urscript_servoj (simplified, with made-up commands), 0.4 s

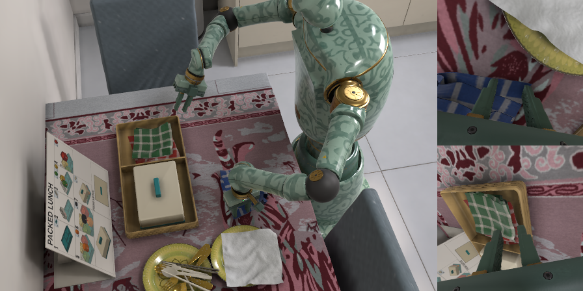R joints 73 31 -67 103 76 -91 -1, 581 -79 120, 45 25 -86, -89 -1 -46, 23. L joints 106 62 -124 110 -120 71 -46, 443 336 21, 0 0 -100, 97 25 0, 37. Torso joints 251. Base. Camera 675 1277 1629, -10 -61 -79, -98 19 -1
right: servoj([1.2674, 0.5376, -1.1745, 1.8027, 1.3293, -1.5928, -0.0231])
right: rq_move(202)
left: servoj([1.8417, 1.0885, -2.1648, 1.9235, -2.0874, 1.2458, -0.7949])
left: rq_move(168)
set_torso([0.251])
set_base([0.000, 0.000, 0.0000])

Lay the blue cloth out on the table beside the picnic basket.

left: servoj([1.8274, 1.0810, -2.1653, 1.9118, -2.0892, 1.2326, -0.7958])
set_base([0.000, 0.000, 0.0002])
